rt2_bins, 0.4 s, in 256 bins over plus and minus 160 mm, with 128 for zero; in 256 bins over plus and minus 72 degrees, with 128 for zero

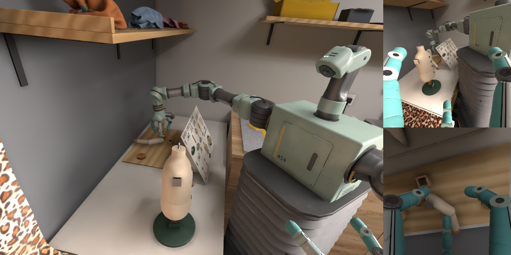R 291 -710 133, -13 4 -99, 98 13 -13, 69, tips 0 -42 146, 37 21 147, -37 21 147. L 353 213 405, -28 -96 -7, -90 23 37, 142, tips 0 82 147, 71 -41 147, -71 -41 147. Base. Camera 670 281 731, -45 -76 -47, -88 47 8

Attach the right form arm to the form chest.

0 114 85 102 126 118 120 130 128 128 128 128 128 128 128 128 128 128 128 128 128 128 128 0 128 128 128 128 128 128 128 128 128 128 128 128
